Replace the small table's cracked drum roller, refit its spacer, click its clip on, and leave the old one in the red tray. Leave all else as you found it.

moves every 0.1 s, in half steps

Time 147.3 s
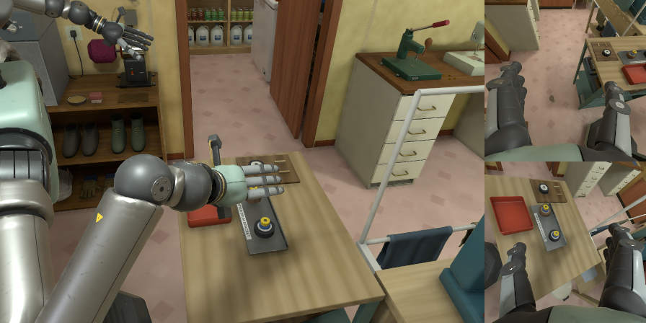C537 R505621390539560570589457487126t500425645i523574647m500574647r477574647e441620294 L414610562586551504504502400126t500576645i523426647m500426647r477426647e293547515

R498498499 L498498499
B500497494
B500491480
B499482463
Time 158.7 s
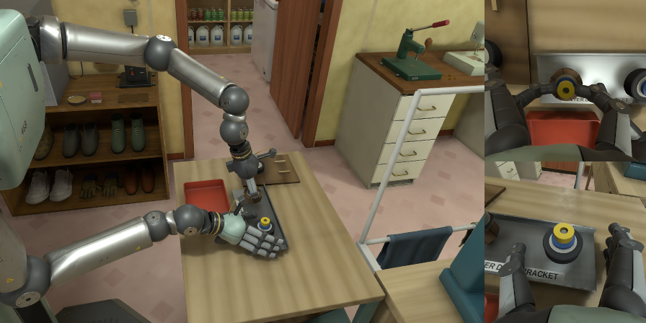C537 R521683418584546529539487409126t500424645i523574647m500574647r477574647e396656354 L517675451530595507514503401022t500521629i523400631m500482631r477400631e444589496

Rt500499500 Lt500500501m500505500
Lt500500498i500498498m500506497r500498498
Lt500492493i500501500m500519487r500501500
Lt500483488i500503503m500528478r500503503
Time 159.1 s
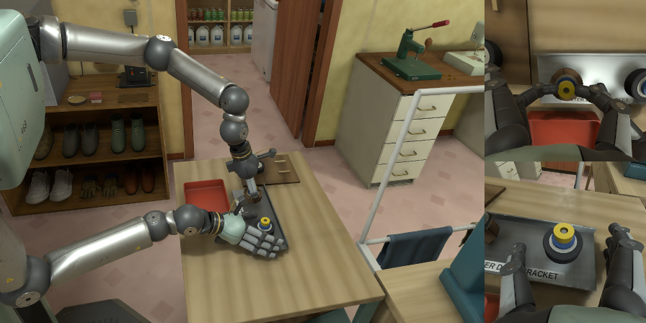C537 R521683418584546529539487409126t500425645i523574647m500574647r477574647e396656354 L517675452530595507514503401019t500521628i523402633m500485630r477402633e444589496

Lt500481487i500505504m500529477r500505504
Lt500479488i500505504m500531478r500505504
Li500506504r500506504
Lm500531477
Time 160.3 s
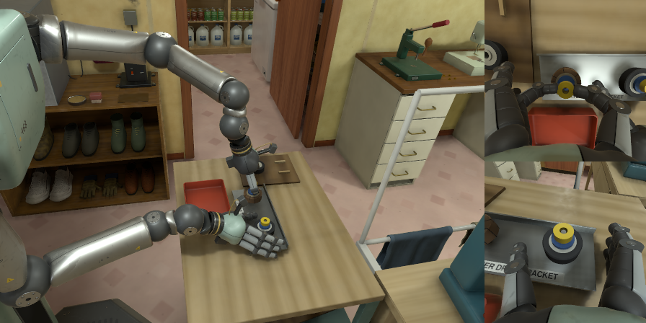C537 R521683418584546529539487409126t500425646i523574647m500574647r477574647e396656354 L517670452530595507514503401017t500519628i523417643m500484631r477417643e444587497

L500480500i500504502r500504502
L497482501
Li500501500r500501500
Li500501500r500501500
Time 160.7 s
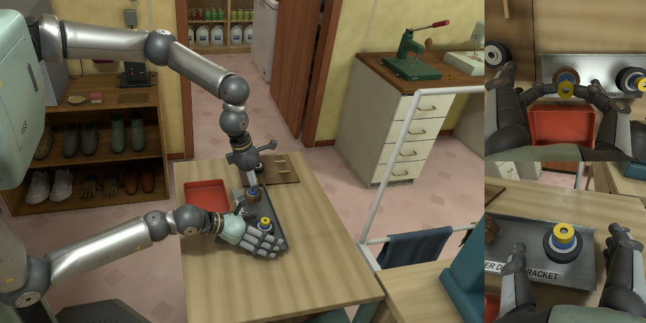C537 R521683418584546529539487409126t500424645i523574647m500574647r477574647e396656354 L516668452530595507514503401017t500519628i523420644m500484631r477420644e444585497

L500500500i500502500m500532474r500502500
Rt500498499
hold
L500500500
L500502500
hold
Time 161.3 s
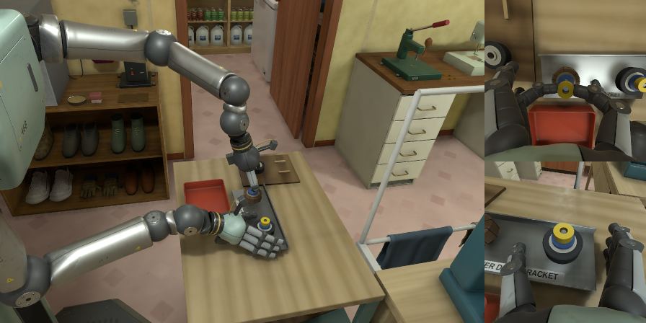C537 R521683418584546529539487409126t500424645i523574647m500574647r477574647e396656354 L517668452530595507514503401017t500519628i523423645m500484631r477423645e445585497

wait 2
Lt500481489i500488494r500488494
Li500481489r500481489
Li500480488r500480487
Li500485489r500485489
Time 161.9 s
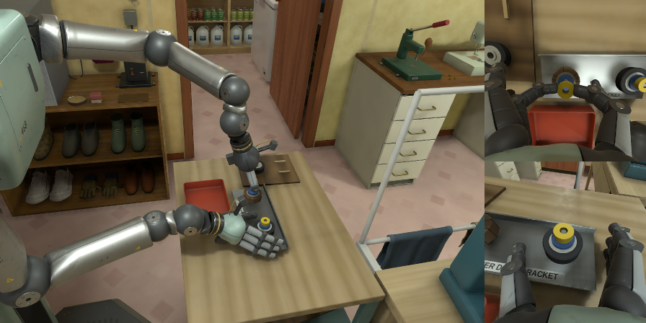C537 R521683418584546529539487409126t500424645i523574647m500574647r477574647e396656354 L517668452530595507514503401017t500519628i523409638m500484631r477410638e445585497

Rt500499499 Li500490492r500490492
Rt500499498
hold
Rt500499499
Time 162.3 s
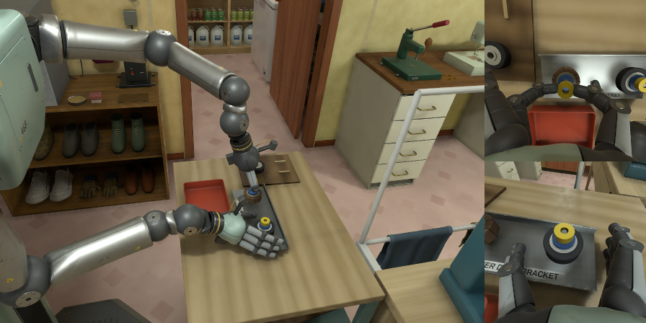C537 R521683418584546529539487409126t500424644i523574647m500574647r477574647e396656354 L517668452530595507514503401017t500519628i523397628m500484631r477397628e445585497

hold
Rt500499500
hold
Rt500499501
R496514498 L497500503r500500501
R496502500e508500497 L489500515t500488494m500522486
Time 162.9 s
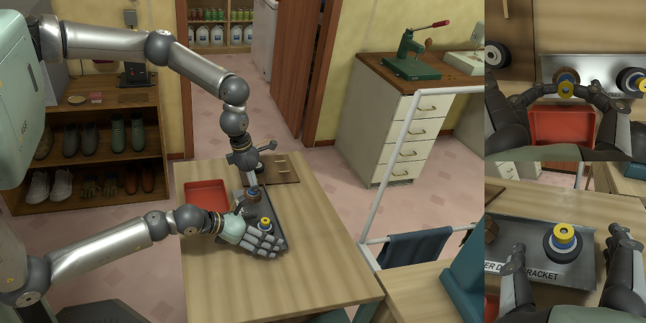C537 R521683418584546529539487409126t500424645i523574647m500574647r477574647e396656354 L516668452530595507514503401017t500519628i523397628m500484631r477396628e444585497

R494484498 L478502532500498500500
R484460487 L466512551502488501500e480496537
R472440473t500501500 L456520564504476500500r500499499e477494540
R457442457t500501500 L447528576504472500500e471502544
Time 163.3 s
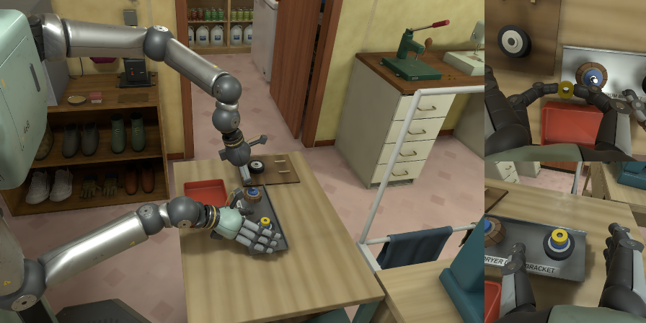C537 R518674414584547527539483409126t500424645i523574647m500574647r477574647e394656352 L509672464529595512526505404018t500520628i523397628m500484631r477396628e440585505

R448452442 L445534581502474501500
R443458438 L448540580502474501500
R443458438 L453544572504474500500
R448462442 L464548552504484500500
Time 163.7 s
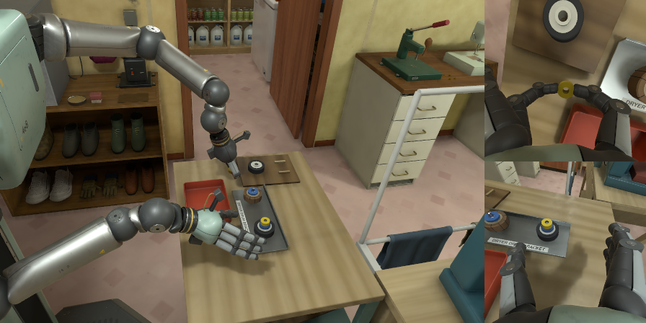C537 R506665401584547527539483409126t500424645i523574647m500574647r477574647e382656342 L499681481526595519543506410018t500520628i523396628m500484631r477396628e432588515

R455466447 L478548532
R465474460 L489540515
R476482473e485494472 L497528503500500500500
R489492485e496498483 L499514497
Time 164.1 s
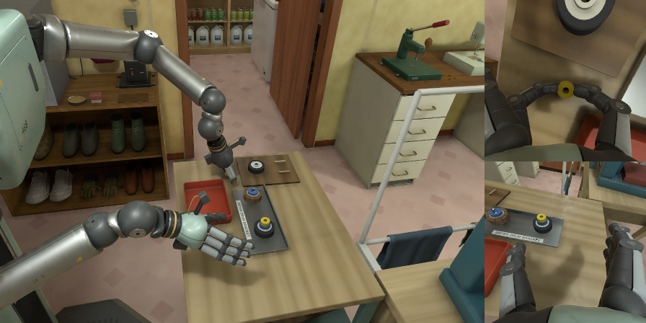C537 R499660393584547527539483409126t500424645i523574647m500574647r477574647e375654335 L497689484526595520544507411018t500520628i523396628m500484631r477396628e429592517

hold
hold
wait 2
Lt500490495m500517490
L498498499t500497499m500507498
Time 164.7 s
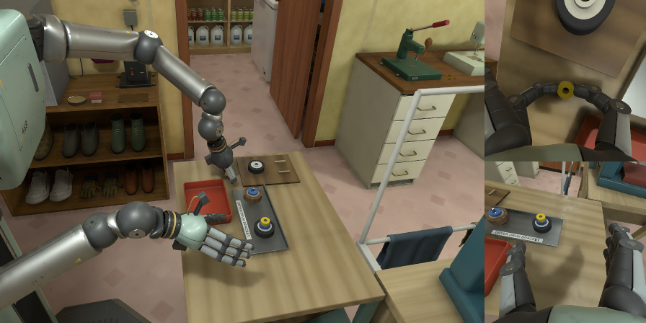C537 R499660393584547527539483409126t500424645i523574647m500574647r477574647e375654334 L497689484526595520544507411018t500520628i523396628m500484631r477396628e429592517

Lt500501500m500501500
Lm500501500
Lt500501500m500500499
hold
Lt500503500m500498500
L498496499t500507501m500492500
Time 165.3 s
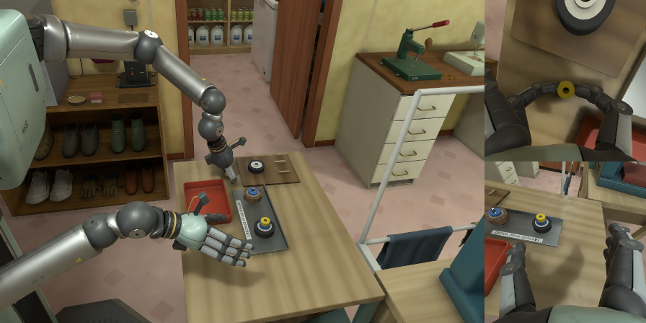C537 R499660393584547527539483409126t500424645i523574647m500574647r477574647e375654334 L497689484526595520544507411023t500522628i523396628m500482631r477396628e429592517

L498480499t500512501i500501501m500487499r500501501
L500460496t500512500m500489499
L506436485t500505500m500495500
L514424471500502500500t500499500r500501501e525454486
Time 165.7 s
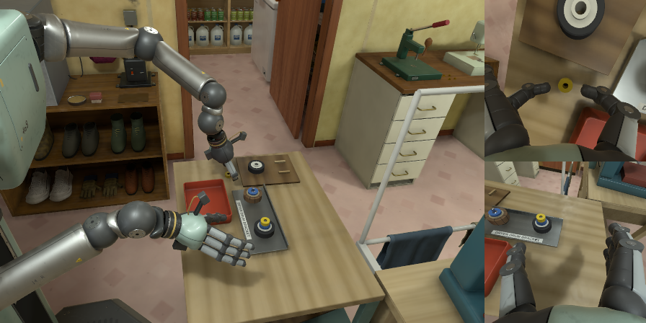C537 R499660393584547527539483409126t500424645i523574647m500574647r477574647e375654334 L497681483526595520544507411045t500533629i523397629m500470630r477396628e429589517

L530434448500512500500t500498500e537450472
L543456427497522501500e544464455
L553474414497528501500
R498498499 L554484410499528502500
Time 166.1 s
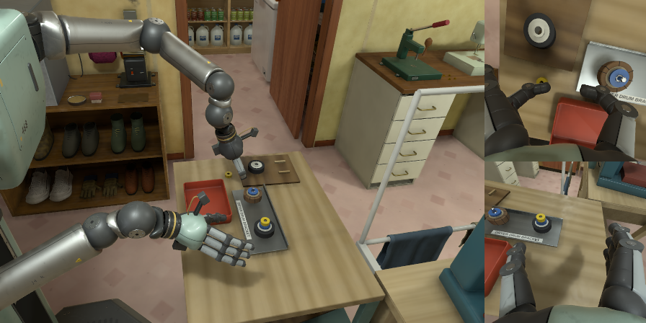C537 R499660393584547527539483409126t500424645i523574647m500574647r477574647e375653334 L504671471528595516534506406043t500531628i523397629m500471631r477397629e438581509

L549492417500526500500
L544496425498524499500
L528508447498516499500
L514518471
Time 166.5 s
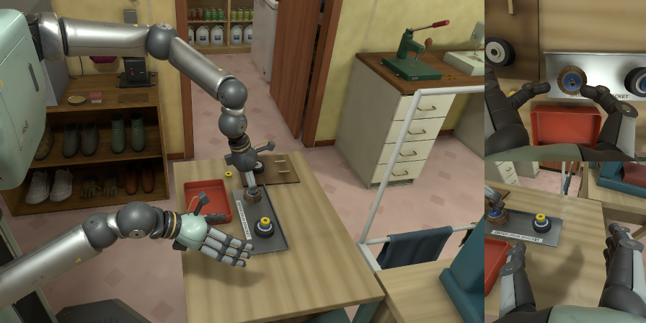C537 R499660393584547527539483409126t500424645i523574647m500574647r477574647e375653334 L516671453529595510515505401043t500531628i523397629m500471631r477397629e445581497

L505514487
L501504498
hold
hold
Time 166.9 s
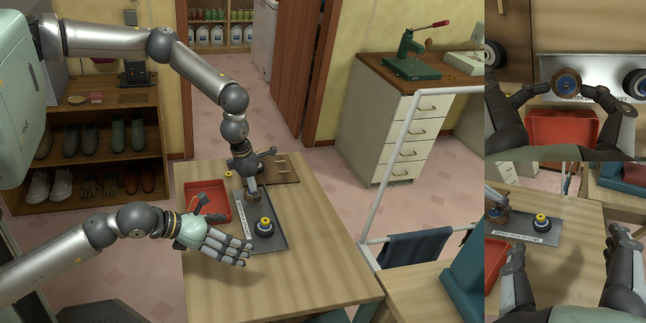C537 R499660393584547527539483409126t500424645i523574647m500574647r477574647e375653334 L517673452530595509515505401043t500531628i523397629m500471631r477397629e446582495

hold
hold
hold
L496496498
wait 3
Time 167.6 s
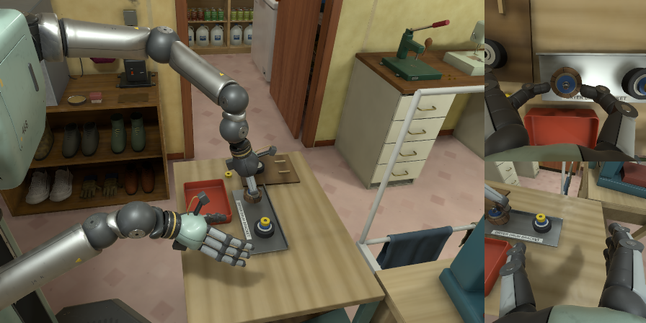C537 R499660393584547527539483409126t500424645i523574647m500574647r477574647e375653334 L516673451530595509515505401042t500531628i523397629m500471631r477397629e446582495

L499506502
L499514502
L498518499
L498514499
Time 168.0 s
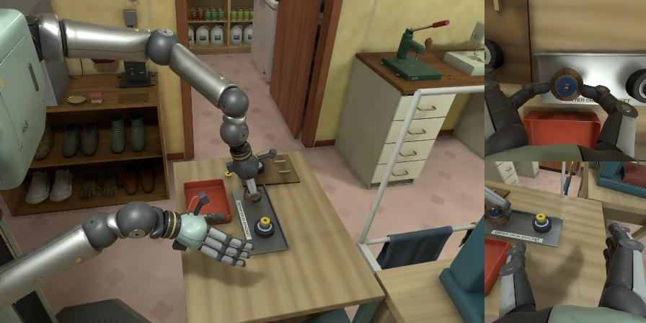C537 R499660393584547527539483409126t500424645i523574647m500574647r477574647e375653334 L517676452530595509515505401042t500531628i523397629m500471631r477397629e446583494

L498508499
hold
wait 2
Lt500496501m500504500
Lt500492501m500507500
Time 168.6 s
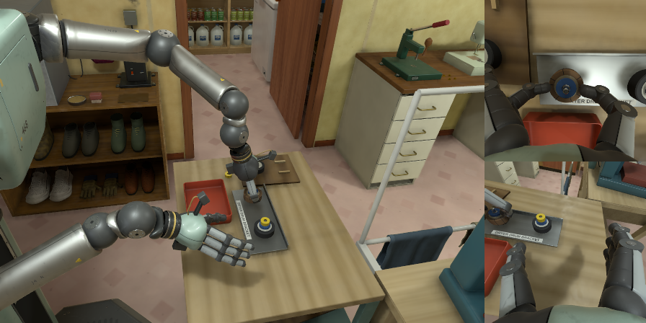C537 R499660393584547527539483409126t500424645i523574647m500574647r477574647e375653334 L517676452530595509515505401039t500529629i523397629m500473631r477397629e446584494

Lt500489500m500510500
Lt500489500m500511500
Lt500491500m500505500
Lt500504499m500501499
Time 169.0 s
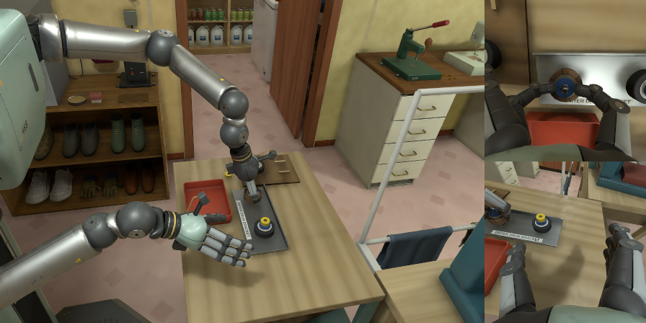C537 R499660393584547527539483409126t500424645i523574647m500574647r477574647e375653334 L517676451530595509515505401025t500522631i523397629m500479632r477397629e446584494

L497500503t500502497i500502502m500507496r500501501
Li500505505r500503503
Lt500497498i500506505m500507498r500505504
Lr500505504
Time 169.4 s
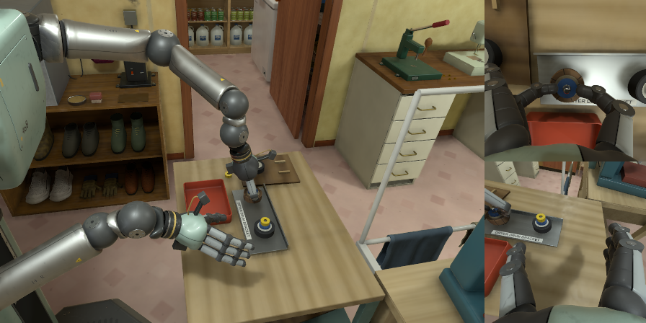C537 R499660393584547527539483409126t500424645i523574647m500574647r477574647e375653334 L516676452530595509515505401025t500525628i523403634m500482630r477401632e446584494

Lt500494499i500503502m500507498r500505504
Lt500494498i500501500m500508496r500506505
Lt500493498i500499499m500510496r500506505
Li500497498r500496497
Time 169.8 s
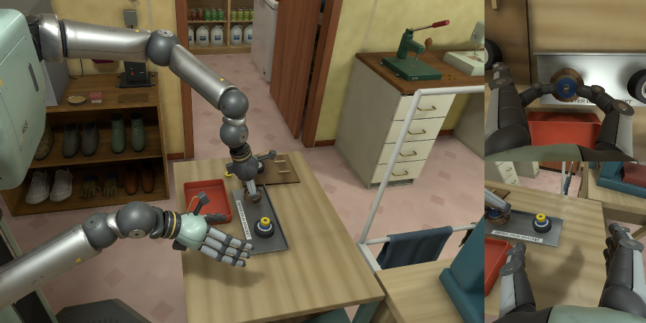C537 R499660393584547527539483409126t500424645i523574647m500574647r477574647e375653334 L516676452530595509515505401025t500524629i523410639m500482631r477407637e446584494

Li500497498r500497498
hold
Li500497498r500497498
Li500497498
Lr500497498
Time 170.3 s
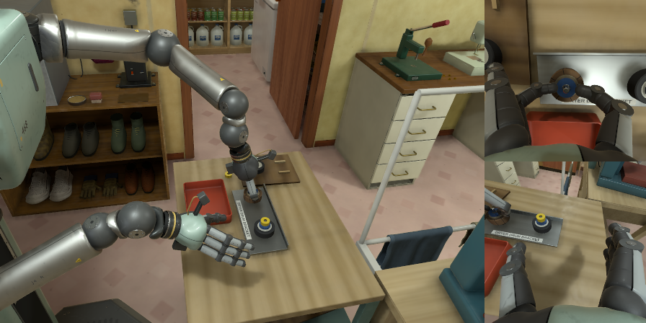C537 R499660393584547527539483409126t500424645i523574647m500574647r477574647e375653334 L516676452530595509515505401025t500524629i523405636m500481631r477402634e446584494

hold
hold
hold
hold
L498492499
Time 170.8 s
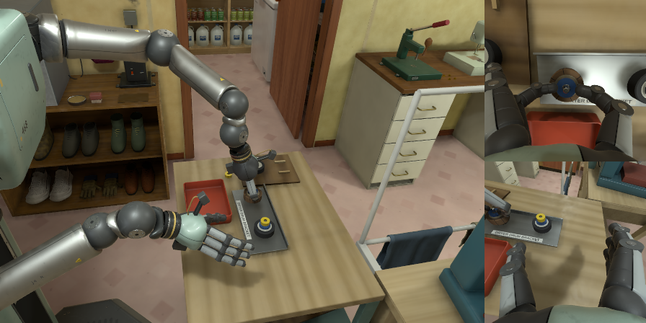C537 R499660393584547527539483409126t500424645i523574647m500574647r477574647e375653334 L516676452530595509515505401025t500524629i523404635m500482631r477400632e446584494

L498484499
L498478499
L498478499
L498480499
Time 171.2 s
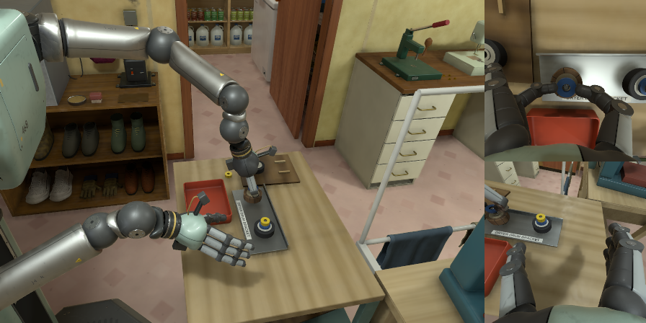C537 R499660393584547527539483409126t500424645i523574647m500574647r477574647e375653334 L516673452530595509515505401024t500524629i523404635m500482631r477400632e446582495

L498480499
hold
hold
hold
hold
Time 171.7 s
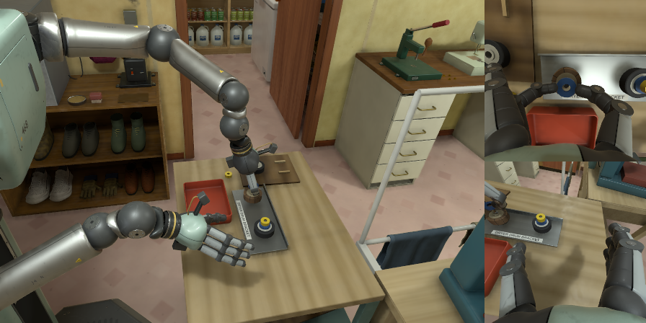C537 R499660393584547527539483409126t500424645i523574647m500574647r477574647e375653334 L516670452530595509515505401024t500524629i523404635m500482631r477400632e446581495

L486494514
L472492532
L453496556500494500500
L440504573500490500500
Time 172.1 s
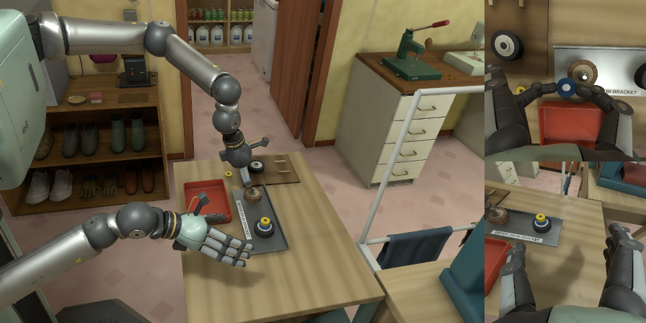C537 R499660393584547527539483409126t500424645i523574647m500574647r477574647e375653334 L510670460530595510518505402024t500524629i523404635m500482631r477400632e442580503

L432508582502490501500
L428510587502490501500
L426510584501492503500
L430512581501492503500
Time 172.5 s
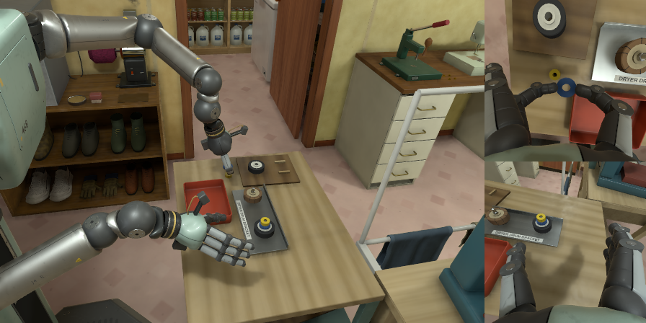C537 R499660393584547527539483409126t500424645i523574647m500574647r477574647e375653334 L496672477529595513523506403024t500524629i523404635m500482631r477400632e430581519

L435528575500492500500
L442546567500492500500
L462556545
L480558522502498501500
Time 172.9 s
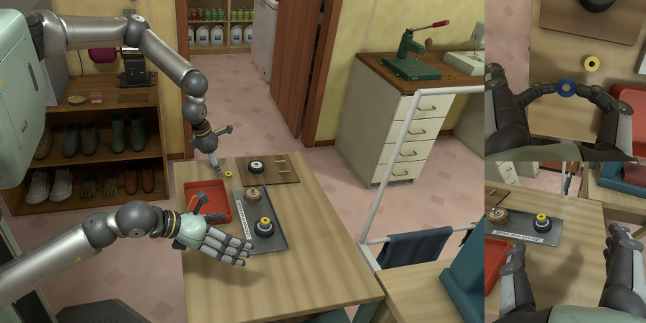C537 R499660393584547527539483409126t500424645i523574647m500574647r477574647e375653334 L484683491528595514528506404024t500524629i523404635m500482631r477400632e417584529

L493546506
L498530499
L499514497
hold
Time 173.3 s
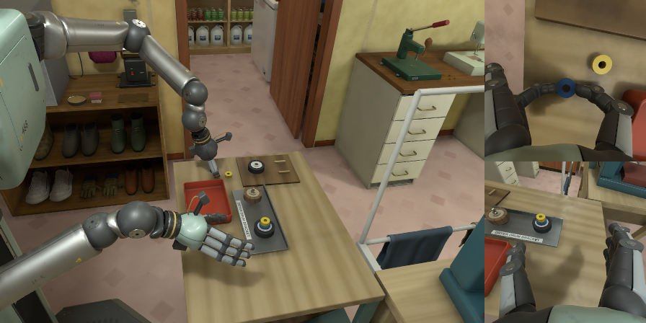C537 R499660393584547527539483409126t500424645i523574647m500574647r477574647e375653334 L484688492527595515529507404024t500523629i523404635m500481631r477400632e417588528

hold
hold
L499498497t500495499i500498498m500508497r500498498
Lt500498499i500499499m500503499r500499499
Lt500501500i500500501m500499500r500500501
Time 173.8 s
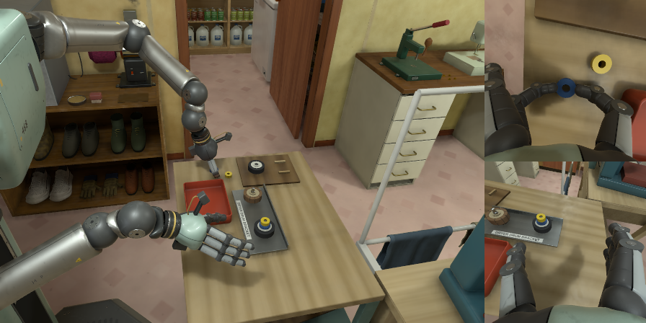C537 R499660393584547527539483409126t500424645i523574647m500574647r477574647e375653334 L484688492527595515529507404024t500523629i523404634m500481632r477399631e417588528

hold
Lt500502500i500501501m500499500
L498496499t500502500m500498500
L499486497t500504500m500496500
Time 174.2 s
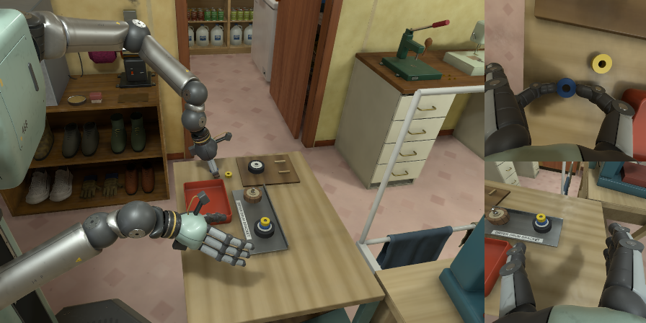C537 R499660393584547527539483409126t500424645i523574647m500574647r477574647e375653334 L484688492527595515528507404027t500525629i523404635m500480632r477401633e417588528

L499472497t500506500i500497498m500492500r500498498
L502458496t500507500i500495496m500491499r500497497
L503448493t500504500m500494499r500496497
L513444479
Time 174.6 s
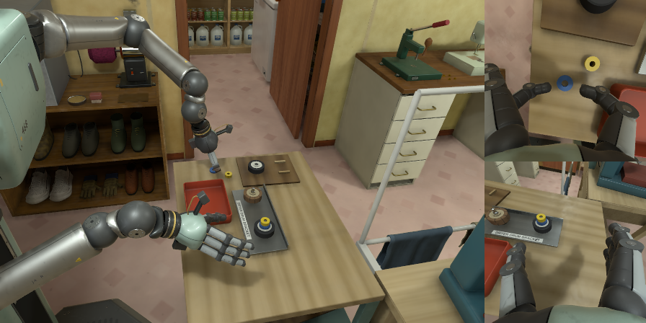C537 R499660393584547527539483409126t500424645i523574647m500574647r477574647e375653334 L485680491528595515528507404041t500531629i523401633m500472631r477401632e417584529

L520446472i500496497
L520458472
L514470477
L505484489i500498498
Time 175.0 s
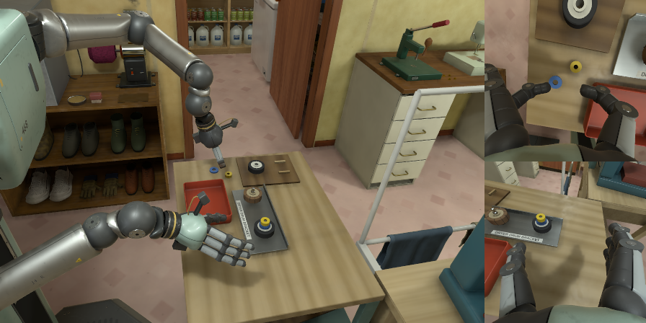C537 R499660393584547527539483409126t500424645i523574647m500574647r477574647e375653334 L489671485528595515528507404042t500531629i523399631m500471631r477398629e422581526

L500494496
hold
Li500497497
Li500497497
Lt500504506i500501500m500495505r500504503
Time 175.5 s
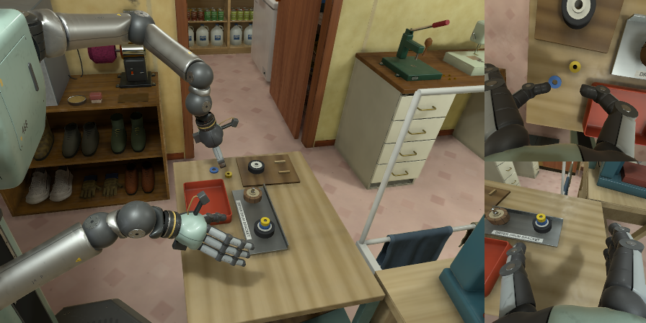C537 R499660393584547527539483409126t500424645i523574647m500574647r477574647e375653334 L489671485527595515528507404042t500531629i523400631m500471631r477398629e422580526

Lt500516514i500509507m500481514r500513510
Lt500534517i500516511m500465516r500522514
Lt500534512i500520511m500463510r500523514
Lt500529503i500514507r500517509
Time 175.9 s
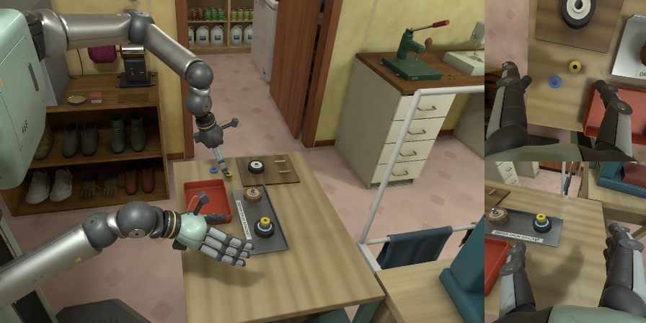C537 R499660393584547527539483409126t500424645i523574647m500574647r477574647e375653334 L489671485527595515528507404114t500564647i523422647m500432648r477420644e422580526

Lt500516498i500506502m500489499r500509504
Lt500508498i500500498
hold
L499496497t500499500i500500498m500501500r500502500
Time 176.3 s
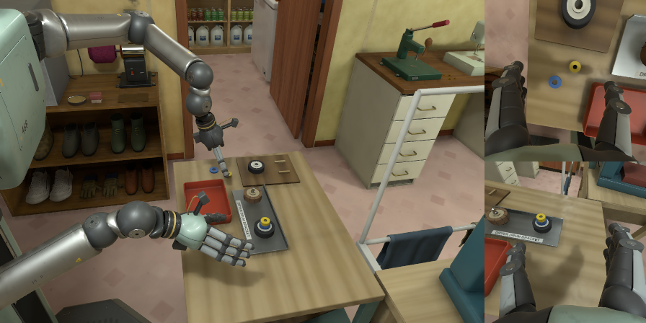C537 R499660393584547527539483409126t500424645i523574647m500574647r477574647e375653334 L489671485527595515528507404126t500575645i523427648m500426647r477426647e422580526

L503490493t500494500i500503498m500505500r500505500
L508486486t500491500i500508500m500508500r500508500
L517486475498502499500t500490500i500510500m500510500r500510500
L526488463498504499500t500490500i500510500m500510500r500510500
